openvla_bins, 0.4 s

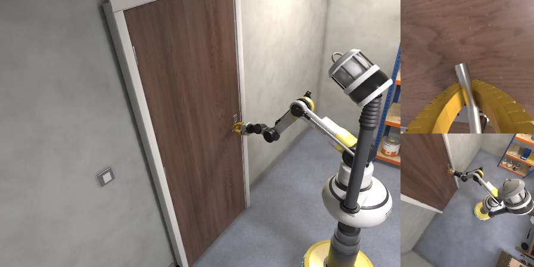R 238 -36 2207, -65 -2 76, -37 -86 -34, 0. Camera 2232, -13 -82 -56

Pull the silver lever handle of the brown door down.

133 140 145 165 144 98 0
